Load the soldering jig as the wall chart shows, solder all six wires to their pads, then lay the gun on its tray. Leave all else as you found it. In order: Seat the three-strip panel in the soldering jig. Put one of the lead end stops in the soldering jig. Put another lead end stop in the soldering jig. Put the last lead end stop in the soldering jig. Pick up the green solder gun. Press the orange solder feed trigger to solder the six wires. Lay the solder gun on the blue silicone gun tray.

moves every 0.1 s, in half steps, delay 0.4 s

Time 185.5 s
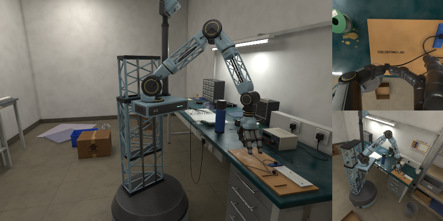C514 R620618513500600501502501400006t500483659i530599674m500513661r470601674e572456564

R536500494500578500500
R533502490500578500500
R530500487500578500500
R529500485500580500500
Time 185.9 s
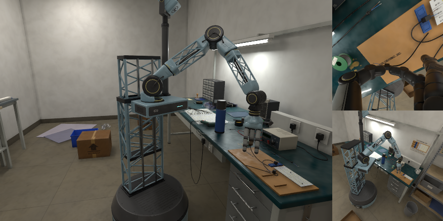C514 R628617513500600501446500416006t500483659i530595676m500513661r470597675e578463573

R528500483498580501500e524546533
R528500481498578501500e523546529
R527500479500578500500e522544519
R524500474500578500500
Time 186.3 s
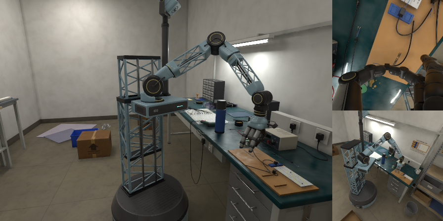C514 R635617510500600501408500460006t500483659i530595676m500513661r470594676e583472580

R523502470500578500500
R523500470500578500500
R520500469500578500500
R520500467500578500500
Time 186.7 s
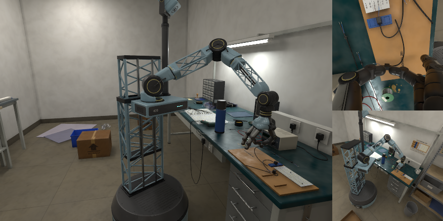C514 R641617506499600501402499518006t500483659i530595676m500513661r470594676e588482585

R518502461500578500500
R519500457500576500500
R518502453500570500500
R519504442498556501500
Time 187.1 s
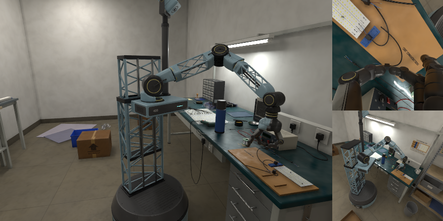C514 R645617500499600501428499570006t500483659i530595676m500513661r470594676e592490584

R519514436498538499500
R514528442499518498500
R508536458
R504536478
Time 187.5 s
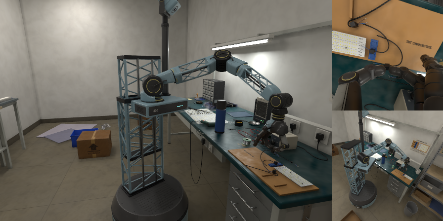C514 R649618489499600501472499596006t500483659i530595676m500513661r470594676e596499579

R502528493
hold
hold
hold
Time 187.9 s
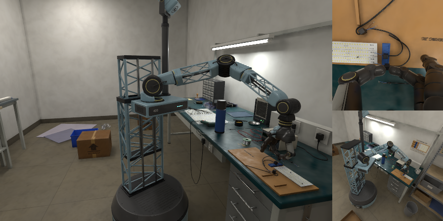C514 R651624480499600501480499598006t500483659i530595676m500513661r470594676e598506570

hold
hold
hold
hold
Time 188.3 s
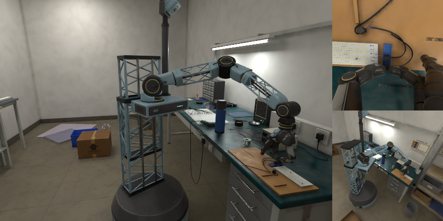C514 R652626480500600500479500598006t500483659i530595676m500513661r470594676e598507570

hold
hold
hold
hold
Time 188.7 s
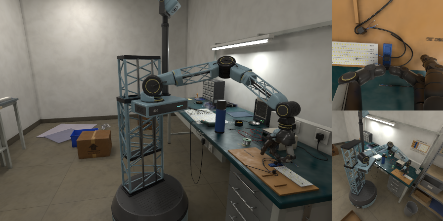C514 R652626480500600500479500598006t500483659i530595676m500513661r470594676e598507570

hold
hold
hold
hold
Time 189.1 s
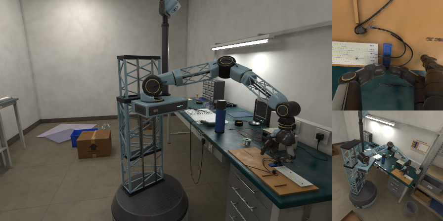C514 R652626480500600500479500598006t500483659i530595676m500513661r470594676e598507570

hold
hold
hold
hold
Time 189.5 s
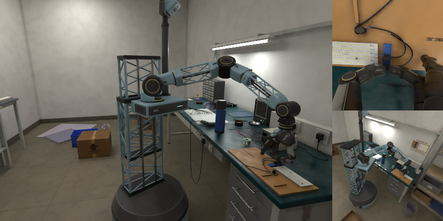C514 R652626480500600500479500598006t500483659i530595676m500513661r470594676e598507570

hold
hold
hold
hold
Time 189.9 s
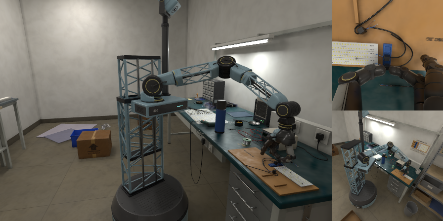C514 R652626480500600500479500598006t500483659i530595676m500513661r470594676e598507570

hold
hold
hold
hold
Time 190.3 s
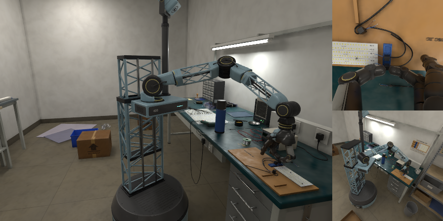C514 R652626480500600500479500598006t500483659i530595676m500513661r470594676e598507570

hold
hold
hold
hold
